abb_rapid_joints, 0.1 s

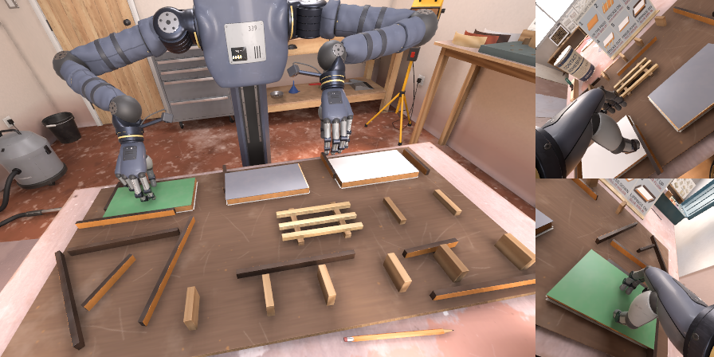R joints 34 78 -56 125 41 -57 57, 448 -328 47, -5 0 -100, 100 0 -5, 39, tips 15 20 124, 24 74 125, 6 73 125, -10 40 66, -21 39 60. L joints 80 60 -92 135 44 -73 74, 445 176 127, 0 -1 -100, -99 14 0, 70, tips 15 -5 124, 21 -89 125, 4 -90 125, -12 -90 121, -27 -90 109. Torso joints 634. Base. Camera 1009 -45 482, -78 7 -63, 14 99 -6
T_ROB_R: MoveAbsJ [34.0,77.9,-55.8,124.5,40.7,-56.7,56.8], vmax, fine, tool0;
T_ROB_R: g_MoveTo 39.0;
T_ROB_R: Set_thumb [14.9,19.6,124.4];
T_ROB_R: Set_index [23.7,73.8,125.2];
T_ROB_R: Set_middle [6.2,73.4,125.2];
T_ROB_R: Set_ring [-9.8,40.5,65.6];
T_ROB_R: Set_little [-21.3,38.9,59.5];
T_ROB_L: MoveAbsJ [80.5,60.3,-92.4,135.4,43.7,-72.9,74.3], vmax, fine, tool0;
T_ROB_L: g_MoveTo 69.7;
T_ROB_L: Set_thumb [15.1,-4.7,124.5];
T_ROB_L: Set_index [21.0,-89.1,125.3];
T_ROB_L: Set_middle [4.3,-89.7,125.3];
T_ROB_L: Set_ring [-12.1,-89.7,121.5];
T_ROB_L: Set_little [-27.0,-90.1,108.9];
Set_torso [634.0];
Set_base [0.0,0.0,0.0];

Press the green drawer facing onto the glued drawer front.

T_ROB_R: MoveAbsJ [35.4,75.5,-55.1,126.5,40.6,-61.6,57.7], vmax, fine, tool0;
T_ROB_R: Set_thumb [14.8,19.8,124.4];
T_ROB_R: Set_index [23.6,73.4,125.3];
T_ROB_R: Set_middle [6.2,74.2,125.4];
T_ROB_R: Set_ring [-9.9,40.5,65.4];
T_ROB_R: Set_little [-20.9,39.0,59.0];
T_ROB_L: MoveAbsJ [80.5,60.4,-92.4,135.4,43.8,-72.9,74.2], vmax, fine, tool0;
T_ROB_L: g_MoveTo 69.9;
T_ROB_L: Set_thumb [14.8,-5.3,124.6];
T_ROB_L: Set_index [20.9,-89.3,125.3];
T_ROB_L: Set_middle [4.4,-89.8,125.3];
T_ROB_L: Set_ring [-12.1,-89.5,121.5];
T_ROB_L: Set_little [-27.6,-90.9,108.2];
Set_base [-0.1,0.0,0.0];
